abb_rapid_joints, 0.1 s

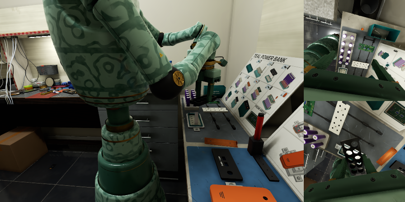R joints 30 3 -48 98 149 142 -35, 372 -6 118, 0 5 -100, 56 -83 -4, 46. L joints 49 48 -57 112 104 -120 -3, 409 244 181, 1 0 -100, 99 -13 1, 110. Torso joints 430. Base. Camera 173 -648 338, -3 94 -33, 100 1 -6
T_ROB_R: MoveAbsJ [30.2,2.6,-48.5,97.5,149.5,142.4,-35.0], vmax, fine, tool0;
T_ROB_R: g_MoveTo 46.2;
T_ROB_L: MoveAbsJ [48.8,48.3,-56.5,111.9,103.6,-120.2,-3.4], vmax, fine, tool0;
T_ROB_L: g_MoveTo 110.0;
Set_torso [430.2];
Set_base [0.0,0.0,0.0];

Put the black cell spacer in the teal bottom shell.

T_ROB_R: MoveAbsJ [30.8,2.4,-49.9,97.5,150.8,142.9,-48.9], vmax, fine, tool0;
T_ROB_R: g_MoveTo 37.0;
T_ROB_L: MoveAbsJ [48.8,48.3,-56.5,111.9,103.7,-120.2,-3.4], vmax, fine, tool0;
Set_base [0.2,0.0,0.0];
